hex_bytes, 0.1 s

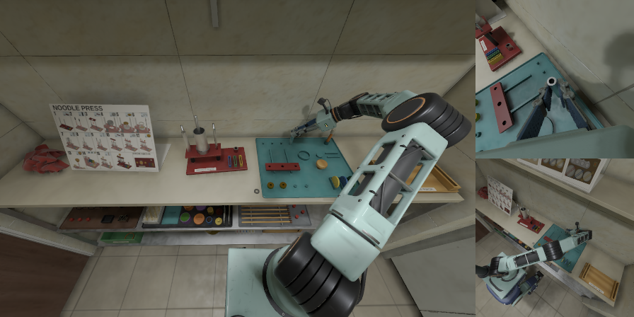R 295 527 634, -66 71 25, 36 0 93, 16. Base. Camera 616, 0 76 65, 100 0 0

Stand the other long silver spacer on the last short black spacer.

8328007CF800800800ED1800800800
